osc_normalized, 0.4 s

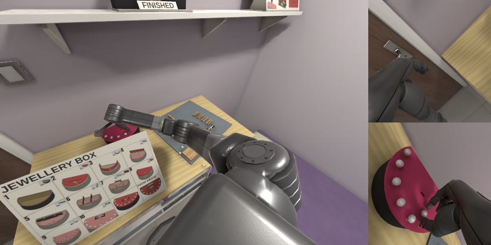R 631 -199 97, -2 -32 -95, 100 5 -3, 9, tips 15 30 124, 15 64 126, 6 44 75, -9 41 66, -22 39 59. L 658 378 280, -1 0 -100, -89 45 1, 96, tips 15 13 123, 23 -104 125, 6 -106 126, -10 -40 66, -21 -39 59. Base. Head -47 43. Camera 63 -59 628, 47 -54 -70, -73 -68 2

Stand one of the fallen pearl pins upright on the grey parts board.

[-0.002, 0.016, -0.014, -0.009, 0.056, -0.031, 0.82, 0.000, 0.000, 0.000, 0.000, 0.000, 0.000, 0.000, 0.000, 0.000, 0.000, 0.000, 0.000, 0.000, 0.000, 0.000, -0.001, -0.002, 0.001, 0.000, 0.000, 0.000, -1.00, 0.000, 0.000, 0.000, 0.000, 0.000, 0.000, 0.000, 0.000, 0.000, 0.000, 0.000, 0.000, 0.000, 0.000, 0.000, 0.000, 0.000, 0.000, 0.000, 0.000]
